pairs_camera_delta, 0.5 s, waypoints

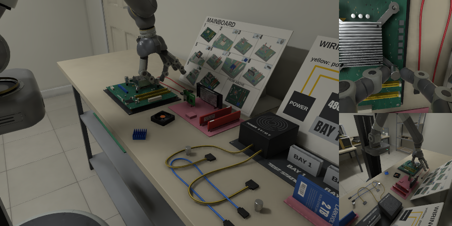R -48 -142 1057, 17 82 54, 85 -40 35, 14, tips 0 -21 176, 30 104 172, 0 17 177, -30 104 172. Camera 434, -2 -88 -47

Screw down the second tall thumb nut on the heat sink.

position x=+1 y=+0 z=+0 rotation rx=-1.1 ry=-44.2 rz=-23.5 grip=+6 thumb thumb_x=+0 thumb_y=-2 thumb_z=+0 index index_x=+0 index_y=+8 index_z=-6 middle middle_x=+0 middle_y=+3 middle_z=+0 ring ring_x=+0 ring_y=+9 ring_z=-5
